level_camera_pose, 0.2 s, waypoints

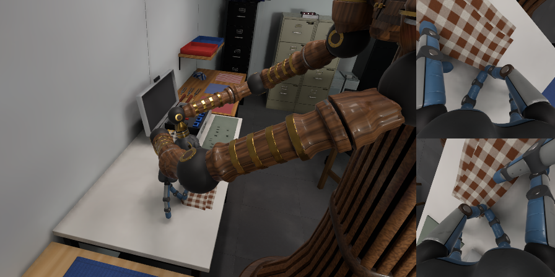R -23 792 990, 31 94 -14, -87 34 36, 0, tips 0 -9 179, 127 0 173, 0 10 179, -115 0 177. L -67 791 790, 31 94 -13, 87 -34 -36, 0, tips 0 10 179, 129 0 171, 0 -8 178, -115 0 177. Base. Camera 1640, 3 53 85, 100 -6 0
R494698497531594486413534536000t500500500i500500500m500500500r500500500 L483698448531594487587466464000t500500500i500500500m500500500r500500500 B500500500

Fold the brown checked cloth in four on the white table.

R491698498531594487413534536000t500521486i503500498m500471479 L481698448531594487587466464000t500479486m500527481
